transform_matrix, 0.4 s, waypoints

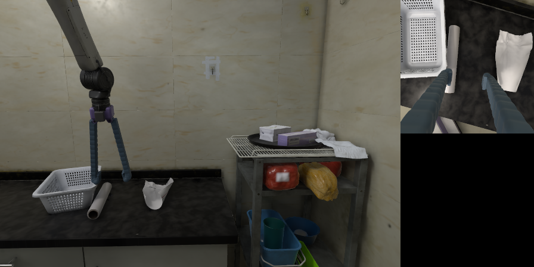R 429 -595 151, 14 -11 -98, -59 -81 1, 94. Camera -461 -223 489, 69 -71 -17, -72 -69 -1
matrix: 0.799 -0.586 0.136 0.429 -0.575 -0.810 -0.113 -0.595 0.176 0.012 -0.984 0.151; gripper: 0.094

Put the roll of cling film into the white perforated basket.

matrix: 0.831 -0.544 0.116 0.422 -0.539 -0.839 -0.074 -0.502 0.138 -0.001 -0.990 0.151
